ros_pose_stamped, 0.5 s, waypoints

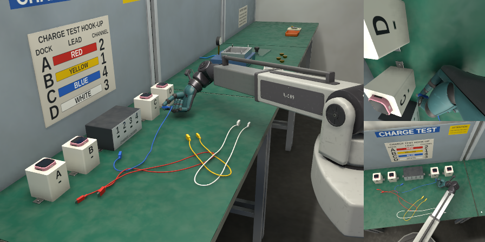R 643 -474 53, 80 59 -4, -4 -1 -100, 0, tips 17 42 121, 16 58 121, 7 32 70, -8 29 64, -17 31 57. Base. Camera 344 895 590, 15 -90 -40, -99 -15 -3
pose: {position: {x: 0.6431, y: -0.4737, z: 0.0526}, orientation: {x: -0.641, y: 0.329, z: -0.307, w: 0.621}}
gripper: {position: 0.0000}
thumb: {thumb_x: 0.0165, thumb_y: 0.0419, thumb_z: 0.1213}
index: {index_x: 0.0163, index_y: 0.0582, index_z: 0.1215}
middle: {middle_x: 0.0068, middle_y: 0.0324, middle_z: 0.0701}
ring: {ring_x: -0.0079, ring_y: 0.0289, ring_z: 0.0638}
little: {little_x: -0.0172, little_y: 0.0314, little_z: 0.0566}
base: {forward: 0.0000, left: 0.0000, turn_left: 0.000}

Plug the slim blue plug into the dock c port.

pose: {position: {x: 0.6296, y: -0.4704, z: 0.0555}, orientation: {x: -0.641, y: 0.329, z: -0.307, w: 0.621}}
gripper: {position: 0.0002}
thumb: {thumb_x: 0.0192, thumb_y: 0.0658, thumb_z: 0.1084}
index: {index_x: 0.0212, index_y: 0.0326, index_z: 0.1106}
middle: {middle_x: 0.0068, middle_y: 0.0322, middle_z: 0.0697}
ring: {ring_x: -0.0082, ring_y: 0.0293, ring_z: 0.0623}
little: {little_x: -0.0165, little_y: 0.0309, little_z: 0.0581}
